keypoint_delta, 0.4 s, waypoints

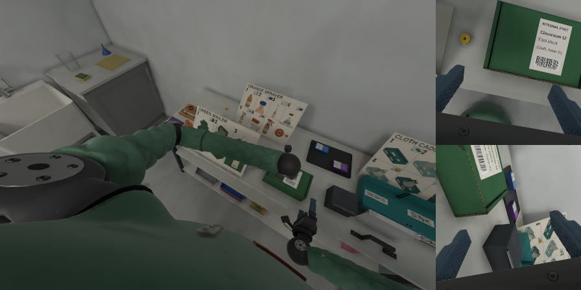R 410 756 186, 52 26 81, 14 -97 22, 99. L 294 687 339, 22 91 34, 84 0 -55, 105. Base. Camera 895, 0 81 58, 100 1 0

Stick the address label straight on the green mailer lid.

R499499500 L499500500504501497496500502 B500500500
